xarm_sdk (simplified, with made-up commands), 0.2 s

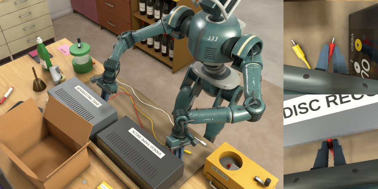R 607 -224 58, 34 0 -94, 0 -100 0, 12. L 571 269 25, 20 19 -96, 95 -29 14, 11. Base. Camera 1202 750 1133, -49 -55 -68, -74 68 -2
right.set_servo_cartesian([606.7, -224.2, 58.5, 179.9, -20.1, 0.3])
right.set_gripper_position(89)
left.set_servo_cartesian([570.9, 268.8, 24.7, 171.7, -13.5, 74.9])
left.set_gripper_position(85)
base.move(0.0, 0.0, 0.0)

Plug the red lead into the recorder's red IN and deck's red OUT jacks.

right.set_servo_cartesian([605.8, -224.2, 58.5, 179.9, -19.7, 0.3])
right.set_gripper_position(173)
left.set_servo_cartesian([567.2, 268.5, 30.7, 171.7, -13.5, 68.6])
left.set_gripper_position(2)
base.move(-0.1, 0.0, 0.0)
